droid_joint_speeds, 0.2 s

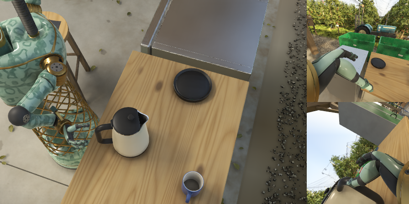R joints 72 143 21 138 -81 107 66, 85 -450 164, 82 -43 38, -47 -88 4, 54, tips 13 6 105, 18 72 106, 3 73 105. L joints 143 47 78 99 123 53 -110, 389 41 350, -4 -74 -67, -100 7 -1, 81, tips 13 10 103, 18 -89 104, 3 -89 105. Torso joints 647. Camera 103 -1013 1300, 21 44 -87, 90 -44 0

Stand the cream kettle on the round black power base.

[0.05, -0.03, 0.00, -0.01, 0.02, 0.00, -0.04, 0.34, 0.000, 0.000, 0.000, 0.000, 0.000, 0.000, 0.000, 0.000, 0.000, 0.00, 0.00, 0.00, 0.00, 0.00, 0.00, 0.00, 0.00, 0.000, 0.000, 0.000, 0.000, 0.000, 0.000, 0.000, 0.000, 0.000, 0.000]
